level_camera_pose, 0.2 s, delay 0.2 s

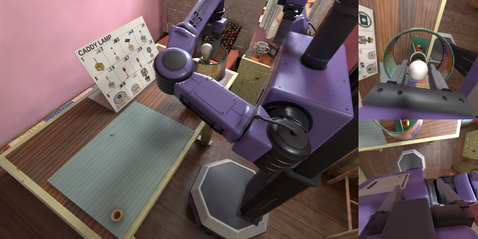R 343 270 600, 0 100 0, 46 0 89, 94. L 128 388 680, 0 100 0, 87 0 -50, 54. Base. Camera 1436, 4 77 64, 100 -5 0
R586568400500600500546500589094 L532597420500600500587500450054 B500500500

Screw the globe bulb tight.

L532597420500600500590500543054
